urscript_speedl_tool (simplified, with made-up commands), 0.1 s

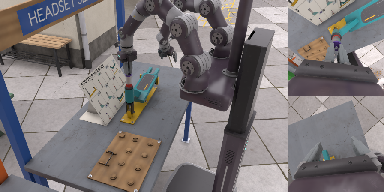R 167 797 1672, 26 84 47, 87 0 -49, 94. L -97 688 1282, -1 100 1, 86 0 51, 16. Base. Camera 1008, -1 55 83, 100 1 0

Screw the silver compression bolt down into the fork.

right: speedl(in_tool([0.000, 0.000, 0.000, 0.00, 0.00, 0.00]), a=5)
right: rq_move(1)
left: speedl(in_tool([0.000, 0.000, 0.000, 0.00, -0.01, -0.02]), a=5)
left: rq_move(255)
set_base([0.000, 0.000, 0.00])
